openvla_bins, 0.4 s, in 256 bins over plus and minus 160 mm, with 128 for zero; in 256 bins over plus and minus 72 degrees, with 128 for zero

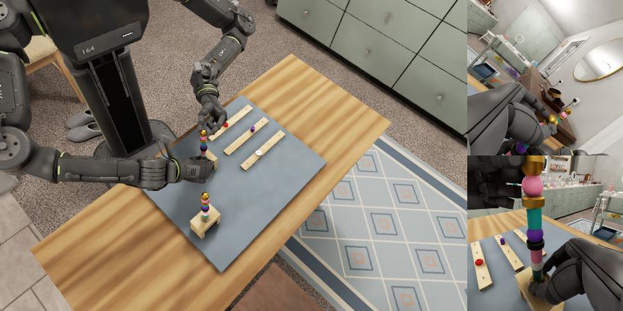R -85 17 913, 9 -17 98, 98 20 -5, 8, tips 18 23 104, 14 49 104, 5 38 52, -8 36 47, -18 35 43. L -75 -63 800, -43 77 -47, -90 -41 16, 3, tips 13 -30 103, 13 -54 105, 6 -38 52, -9 -35 48, -18 -35 43. Base. Camera 892, 7 -49 -87

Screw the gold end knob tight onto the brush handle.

128 128 128 128 128 128 0 128 128 128 128 128 128 128 128 128 128 128 128 128 128 128 128 128 127 126 141 150 0 128 128 128 128 128 128 128 128 128 128 128 128 128 128 128 128 128 128
